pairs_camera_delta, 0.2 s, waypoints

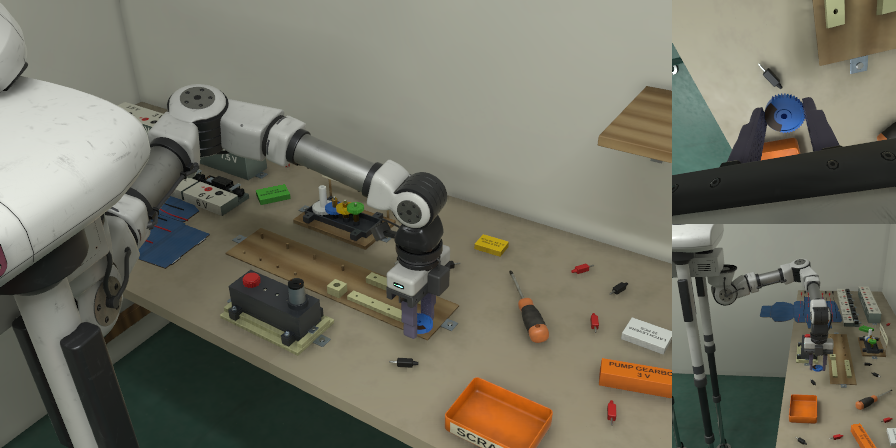R 132 154 1213, 6 84 54, 60 -46 65, 40. Camera 892, -6 -84 -55

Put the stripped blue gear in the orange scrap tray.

position x=+38 y=+26 z=-45 grip=-6
